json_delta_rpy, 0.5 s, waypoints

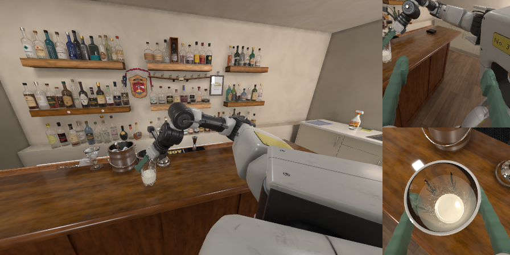R 576 -434 150, 66 -2 -75, -2 -100 0, 86. L 404 85 319, -37 -92 -15, -93 38 -1, 124. Camera 119 -81 517, 48 -82 -33, -86 -50 0

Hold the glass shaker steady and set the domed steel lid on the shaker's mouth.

{"right": {"position": {"x": -0.6, "y": -0.5, "z": -15.5}, "rotation": {"roll": 0.0, "pitch": -0.1, "yaw": 0.0}, "grip": 0.49}, "left": {"position": {"x": -0.7, "y": 0.1, "z": 0.7}, "rotation": {"roll": 0.0, "pitch": -0.1, "yaw": 0.0}}}
